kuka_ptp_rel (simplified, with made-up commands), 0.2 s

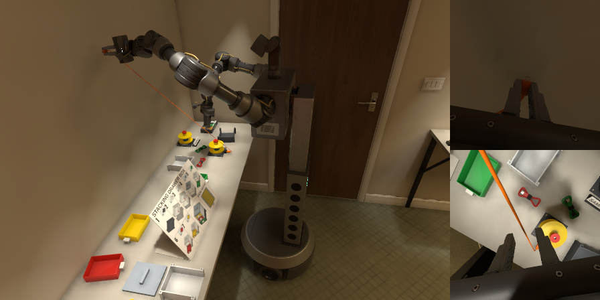R joints 104 9 -103 108 -69 3 139, 481 -25 290, 11 13 -99, 77 -64 0, 34. L joints 141 35 -116 73 -39 -16 -145, 757 347 840, 100 4 -7, 7 -4 100, 13. Torso joints 852. Base. Camera -186 1339 1068, 32 -78 -54, -94 -33 -8

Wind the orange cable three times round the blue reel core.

R: PTP_REL {A1 -1.00, A2 -2.10, A3 -0.39, A4 -3.81, A5 0.33, A6 -0.02, A7 -1.64}
L: PTP_REL {A1 0.09, A2 -0.05, A3 0.03, A4 0.15, A5 -0.13, A6 -0.11, A7 0.11}
L: GRIP(0.1)
